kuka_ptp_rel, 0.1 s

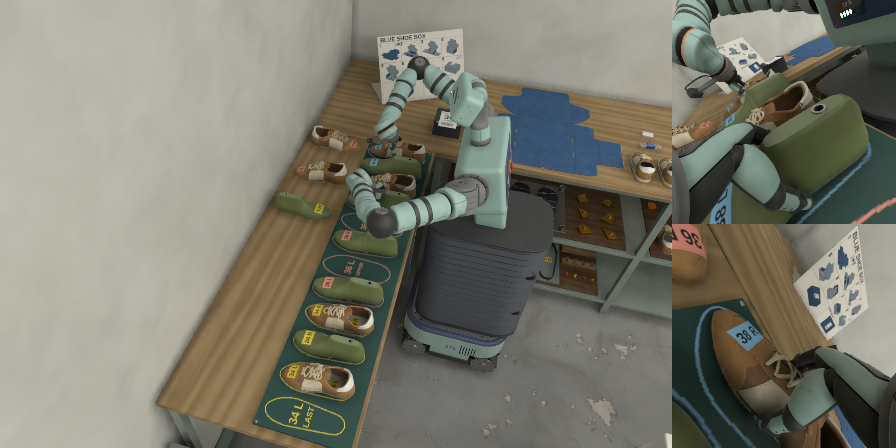R joints 118 56 -107 118 -118 126 -60, 403 -208 26, -30 0 -96, 1 -100 0, 54, tips 13 7 105, 18 75 106, 3 73 106. L joints 93 72 -84 119 -69 60 130, 388 110 24, -34 0 -94, -1 100 1, 61, tips 13 -3 105, 17 -76 105, 3 -78 105. Torso joints 146. Base. Camera 153 1510 1348, 20 -67 -72, -96 -29 1

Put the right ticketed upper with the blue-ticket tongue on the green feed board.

R: GRIP(39.2)
L: PTP_REL {A1 -0.06, A2 -0.07, A3 -0.04, A4 -0.03, A5 -0.05, A6 -0.08, A7 0.02}
L: GRIP(45.7)
L: SET_thumb({thumb_x -0.5, thumb_y 4.0, thumb_z 1.5})
L: SET_index({index_x 0.3, index_y -3.0, index_z 1.0})
L: SET_middle({middle_x -0.4, middle_y -1.0, middle_z 0.0})
